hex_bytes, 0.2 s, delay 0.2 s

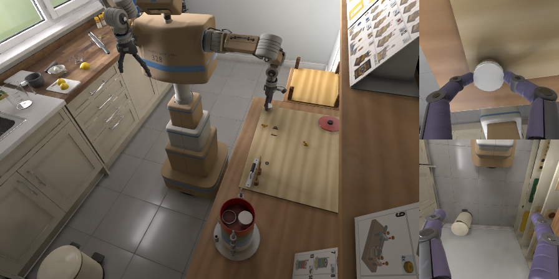R -381 564 949, 0 100 0, 95 0 -32, 126, tips 0 -74 146, 0 74 147. L 282 915 1081, 0 100 1, -44 1 -90, 40, tips 0 28 145, 0 -29 146. Base. Camera 957, -5 74 67, 100 7 0

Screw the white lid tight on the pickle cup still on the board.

8048018008008008000008008008008008008007F78037FE7ED7FFA2DCBB800800800800800800800800800
